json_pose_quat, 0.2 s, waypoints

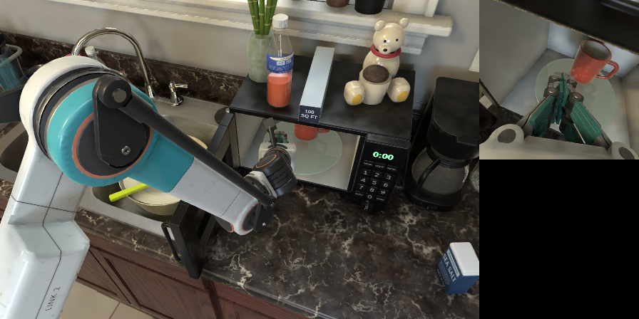R 444 -638 1043, 76 -43 -48, -49 -87 0, 0. Camera -177 -321 1742, 64 -21 -74, -38 -92 -7
{"arm": {"position": [0.444, -0.638, 1.043], "rotation": [0.130, 0.834, -0.216, 0.491], "gripper": 0.000}}

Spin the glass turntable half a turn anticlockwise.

{"arm": {"position": [0.471, -0.650, 1.023], "rotation": [0.115, 0.836, -0.190, 0.502]}}
